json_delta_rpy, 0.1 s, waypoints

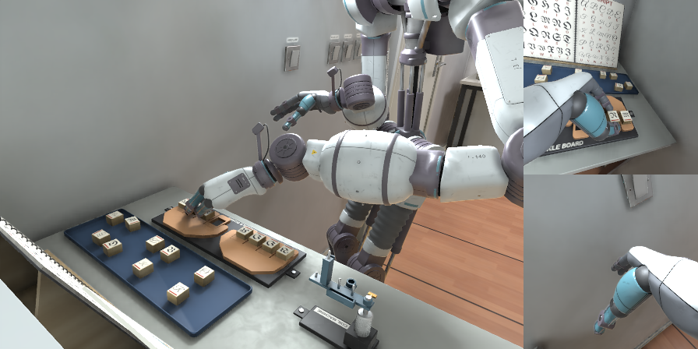R 335 -85 145, 82 -3 -58, -4 -100 0, 119, tips 21 -14 152, 30 130 154, 6 130 155. L 626 239 34, 45 -56 -69, -78 -63 0, 15, tips 23 -32 153, 23 -81 155, 9 -54 79. Base. Camera 684 1030 474, -23 -88 -41, -97 23 4

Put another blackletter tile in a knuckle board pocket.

{"right": {"position": {"x": 0.8, "y": -0.4, "z": -0.2}, "rotation": {"roll": -0.1, "pitch": -0.7, "yaw": 0.1}, "thumb": {"thumb_x": -0.1, "thumb_y": 0.1, "thumb_z": 0.0}, "index": {"index_x": 0.0, "index_y": -0.1, "index_z": 0.0}}, "left": {"position": {"x": 0.3, "y": -0.3, "z": -0.6}, "rotation": {"roll": 0.2, "pitch": 0.4, "yaw": -0.1}, "grip": 0.22, "thumb": {"thumb_x": -2.0, "thumb_y": 5.9, "thumb_z": 0.0}, "index": {"index_x": -1.2, "index_y": -8.1, "index_z": -0.1}, "middle": {"middle_x": -1.0, "middle_y": -0.3, "middle_z": 10.6}}}
